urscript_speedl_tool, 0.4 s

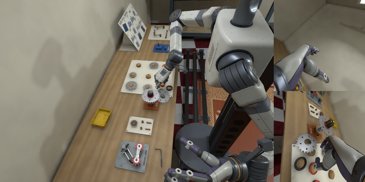R 90 837 795, -8 98 17, -77 4 -64, 23, tips 17 20 107, 17 74 108, 6 43 74, -10 41 66, -21 39 60. L 67 442 167, -86 -14 49, 42 35 84, 96, tips 15 12 123, 21 -106 124, 4 -106 125, -13 -107 122, -28 -104 102. Base. Camera 890, -7 74 67, 100 9 0

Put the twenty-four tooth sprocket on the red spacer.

speedl(in_tool([0.123, 0.004, 0.018, 0.07, -0.15, 0.39]), a=5) # right
rq_move(193) # right
set_thumb([0.000, 0.000, 0.000]) # right
set_index([0.000, 0.000, 0.000]) # right
set_middle([0.000, 0.000, 0.000]) # right
set_ring([0.000, 0.000, 0.000]) # right
set_little([0.000, 0.000, 0.000]) # right
speedl(in_tool([0.000, 0.000, 0.000, 0.00, 0.00, 0.00]), a=5) # left
rq_move(0) # left
set_thumb([0.000, 0.000, 0.000]) # left
set_index([0.000, 0.000, 0.000]) # left
set_middle([0.000, 0.000, 0.000]) # left
set_ring([0.000, 0.000, 0.000]) # left
set_little([0.000, 0.000, 0.000]) # left
set_base([0.000, 0.000, 0.000])
